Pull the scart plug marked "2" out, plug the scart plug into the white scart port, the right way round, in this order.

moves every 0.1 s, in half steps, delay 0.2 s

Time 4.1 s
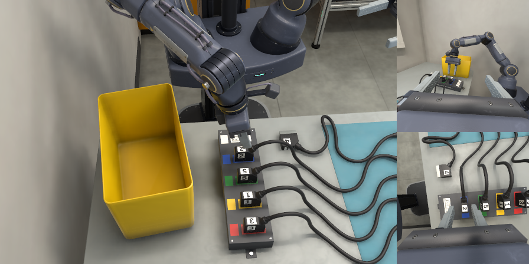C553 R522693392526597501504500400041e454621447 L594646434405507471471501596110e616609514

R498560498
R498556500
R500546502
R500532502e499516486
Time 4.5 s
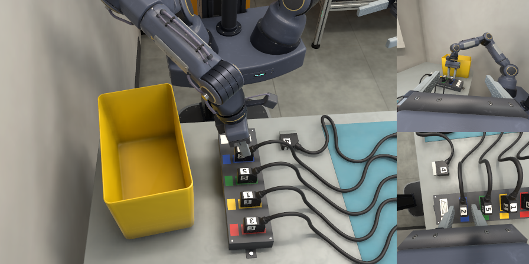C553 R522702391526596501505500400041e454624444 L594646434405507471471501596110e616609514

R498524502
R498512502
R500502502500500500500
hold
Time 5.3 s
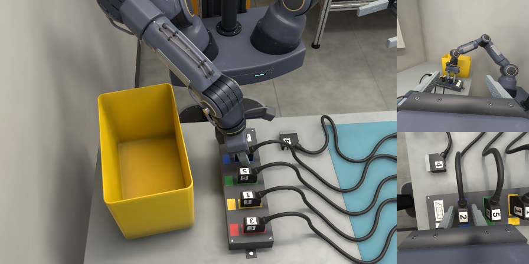C553 R523711391526597501505500400041e454627442 L594646434405507471471501596110e616609514

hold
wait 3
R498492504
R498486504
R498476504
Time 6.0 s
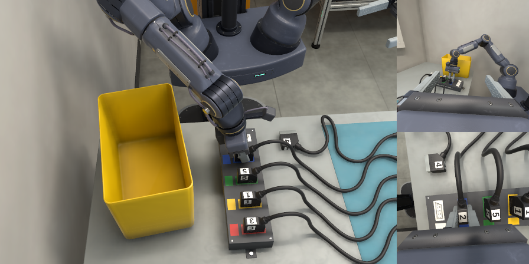C553 R523711391526596501505500400019e454627442 L594646434405507471471501596110e616609514

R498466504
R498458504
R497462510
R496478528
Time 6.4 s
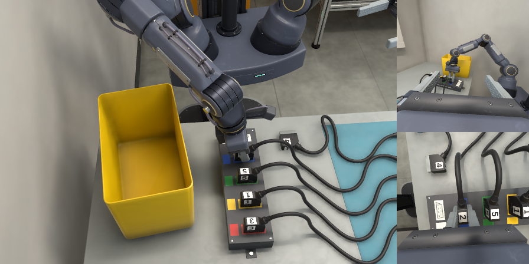C553 R523709391526597501505500400021e454626443 L594646434405507471471501596110e616609514

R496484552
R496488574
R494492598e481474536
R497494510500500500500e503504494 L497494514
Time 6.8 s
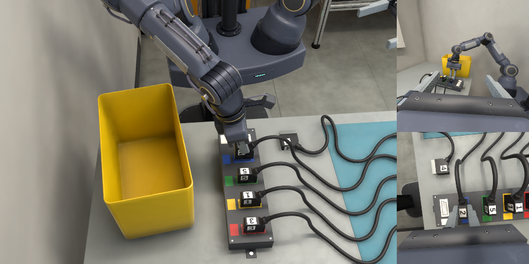C553 R522703393527596498504497400020e453622447 L594647433405507471471500596110e616609514

R498492498e512514481 L497494516
hold
hold
L498500498
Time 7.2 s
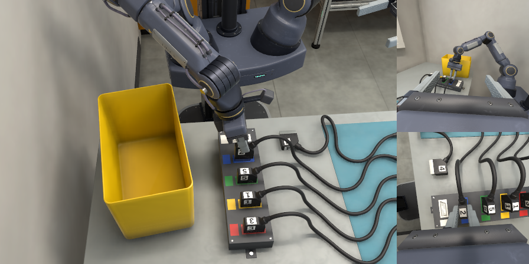C553 R522703393528596492504490401020e452620449 L594646435405507471471501596110e615609515

hold
R497496514
R497496512
hold
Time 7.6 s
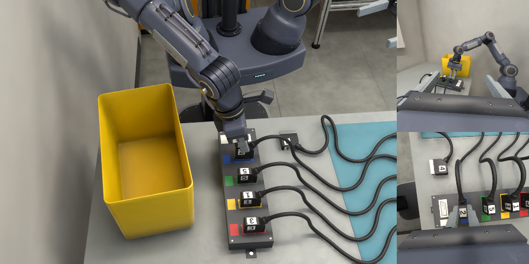C553 R522703393528596492504491401019e452620449 L594646434405507471471501596110e616609515

R499496510
R499496508
R499496506
R500496504
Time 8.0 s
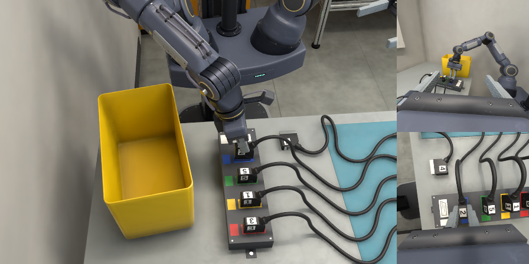C553 R522703393528596494504492400019e452621448 L594646434405507471471501596110e616609515

R500496502
hold
R500498500502500500500
R500498496506500501500
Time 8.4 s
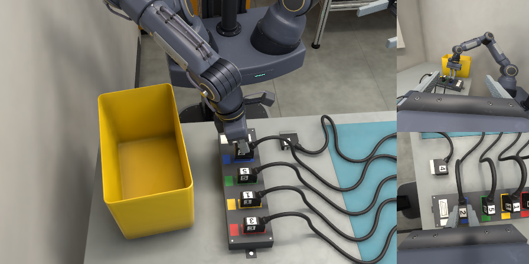C553 R522703393527596495504494400019e453621447 L594646434405507471471501596110e616609514

R501498494508500503500
R501498494508500503500
R501500494504500500510
hold
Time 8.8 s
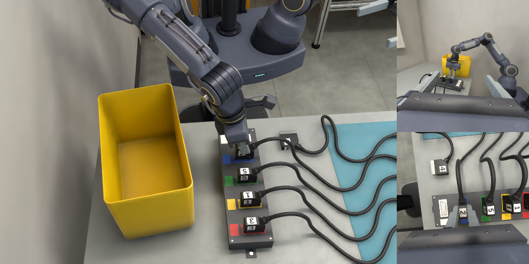C553 R522703392527596499505497400019e454623445 L594646434405507471471501596110e616610514

hold
hold
hold
hold
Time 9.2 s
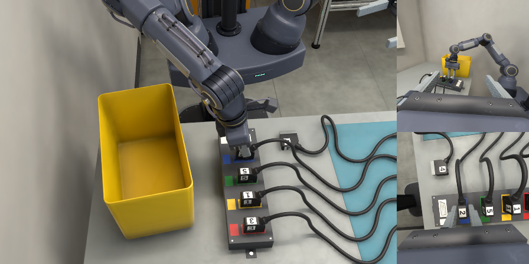C553 R523703391526596502505501400029e455624444 L594646434405507471471501596110e616610514

R498504502
R498516502
R498526502
R500528502
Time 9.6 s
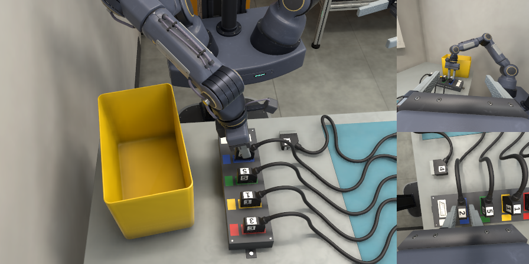C553 R523704391526597501505500400029e455624444 L594646434405507471471501596110e616610514

R500520502
R500510502
hold
R498498502
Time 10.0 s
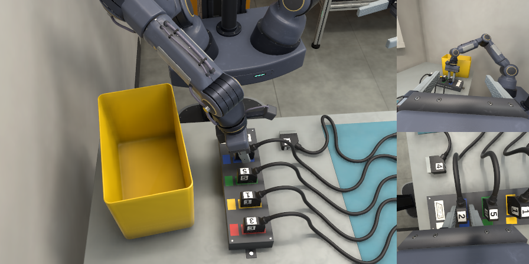C553 R523709391526597501505500400029e455626442 L594646434405507471471501596110e616610514

R498496502500500500471
hold
R500498502
hold
hold
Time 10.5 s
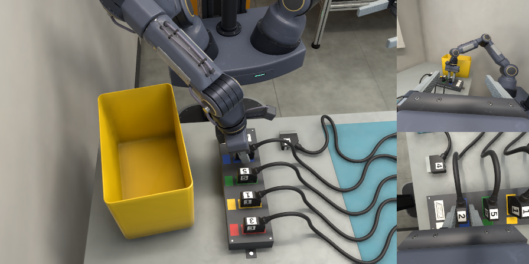C553 R523709391526597502505500400029e455626442 L594646434405507471471501596110e616610514

hold
hold
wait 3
R498492502501500494500
R498486502501500488500
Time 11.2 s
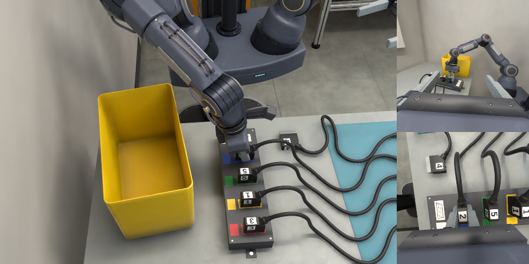C553 R523709391526597502505500400019e455626442 L594646434405507471471501596110e616610514

R498476502501500490500 L498498502
R500474502
R500476500
R500476502
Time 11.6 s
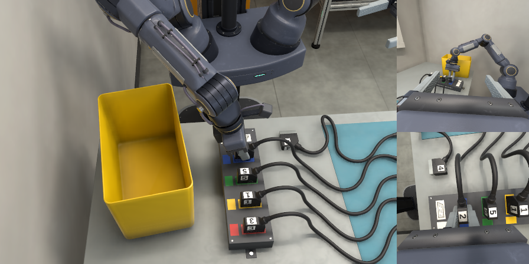C553 R523707391531595502505501400019e453626443 L594646434405507471471501596110e616610514

R498484502
R498492502
hold
hold
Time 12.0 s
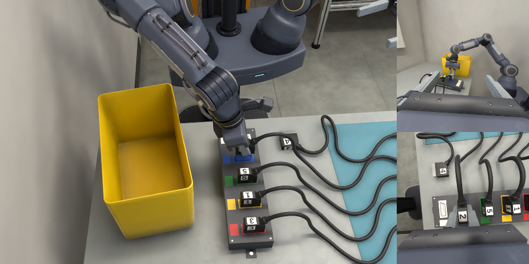C553 R523703391531595502505501400019e453624445 L594646434405507471471501596110e616610514

R499498516e490500503
R497498534
R493500560
R493500576500500498500
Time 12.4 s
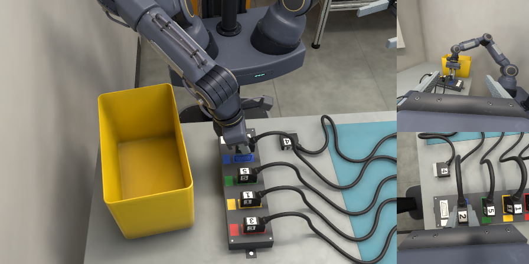C553 R523702392531595502505501400019e452624445 L594646434405507471471501596110e616610514

R495506564
R497510540
R496508518
hold
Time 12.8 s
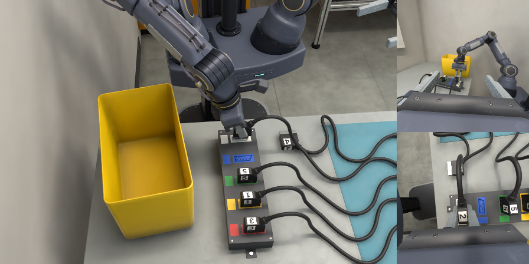C553 R522704406532595502505500400019e449619452 L594646434405507471471501596110e616610514

hold
hold
R500508502
R500516502
R498516502
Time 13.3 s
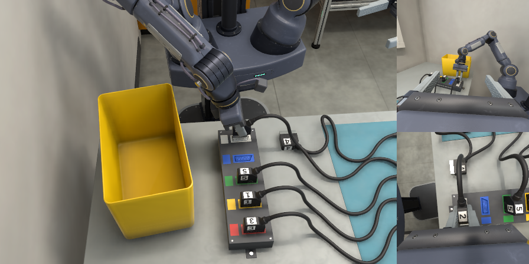C553 R522704407532595502505501400019e448618453 L594646434405507471471501596110e616610514

R498512502
R500512502
R500512502
hold
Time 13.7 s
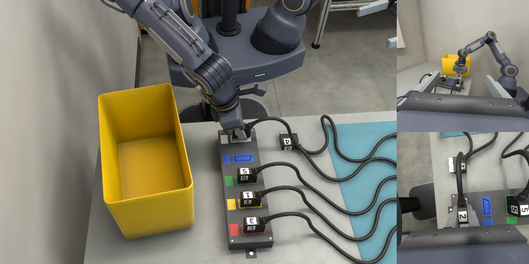C553 R522708407532595502505501400019e449619452 L594646434405507471471501596110e616610514

R500506502
hold
hold
R502512504
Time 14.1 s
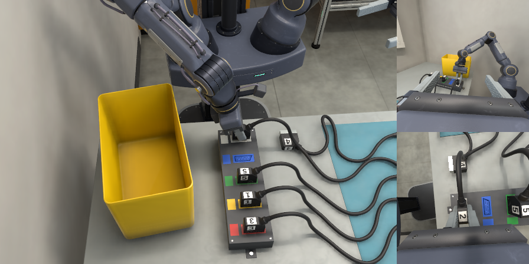C553 R522709407532595502505501400019e449619451 L594646434405507471471501596110e616610514

R502520504
R502522504
R502526504
R502526502
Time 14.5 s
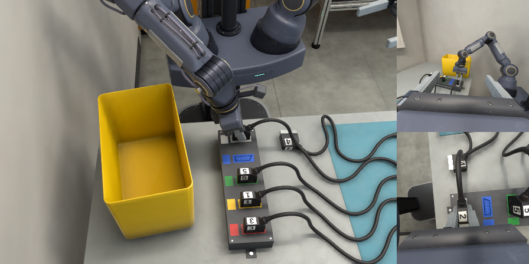C553 R522710407532595502505500400019e449620451 L594646434405507471471501596110e616610514

R502518504
R502510502
R500502502
R500496502
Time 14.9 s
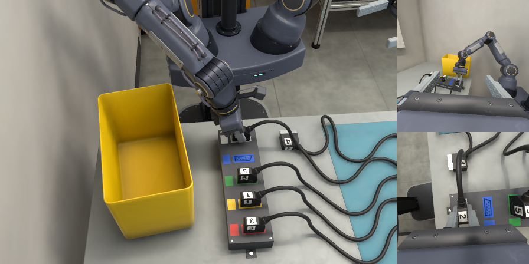C553 R522711407532595502505500400019e449620450 L594646434405507471471501596110e616610514

R498492502e494502499
Re494502497
hold
hold
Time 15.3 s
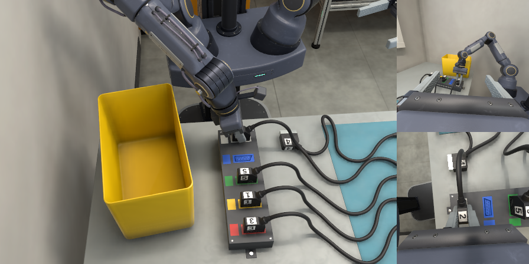C553 R522711407532595502505501400019e449620450 L594646434405507471471501596110e616610514

hold
R500494502
R500496502500500500523
R500498502
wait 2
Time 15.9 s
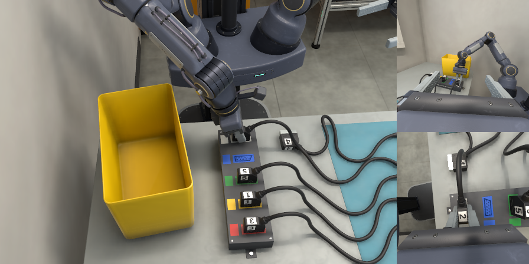C553 R522711407532595502505501400020e449620450 L594646434405507471471501596110e616609514

hold
hold
R498496502
R498484502
R498466502
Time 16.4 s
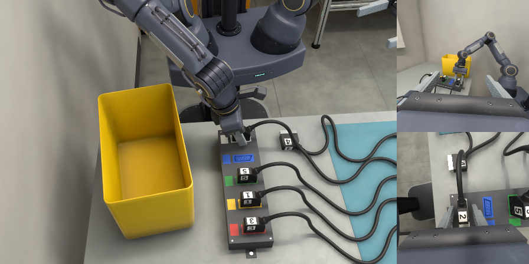C553 R522711407532595502505501400042e449620450 L594646434405507471471501596110e616609514

R500438502
R500412502500500500523
R498404502e495480532
R498406502500500500535e496484526
